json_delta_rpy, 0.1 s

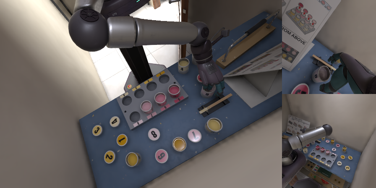R 543 184 101, 0 0 -100, 100 -2 0, 81, tips 15 -1 124, 24 95 126, 6 96 125, -10 40 66, -22 39 60. Base. Camera 733 -88 697, -47 -2 -88, 43 87 -25

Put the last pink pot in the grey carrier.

{"arm": {"position": {"x": -0.1, "y": 0.1, "z": -10.6}, "rotation": {"roll": 0.2, "pitch": 0.0, "yaw": 0.0}, "grip": 0.76, "thumb": {"thumb_x": 0.1, "thumb_y": 1.5, "thumb_z": 0.1}, "middle": {"middle_x": 0.0, "middle_y": -2.4, "middle_z": 0.0}}}
